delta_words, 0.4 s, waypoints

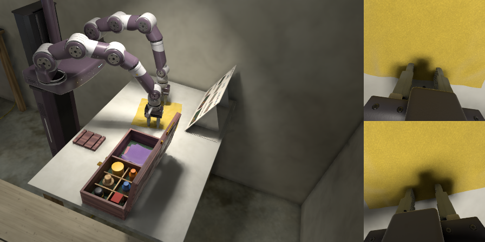R -49 1046 1151, 1 100 0, 99 -1 -13, 42. L -19 1046 1365, 1 100 0, -99 1 13, 42. Base. Camera 1060, 7 66 75, 99 -11 0

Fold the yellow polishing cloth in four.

R down 1 close 3 L down 3 away 1 tipaway 0 close 3 B500500500
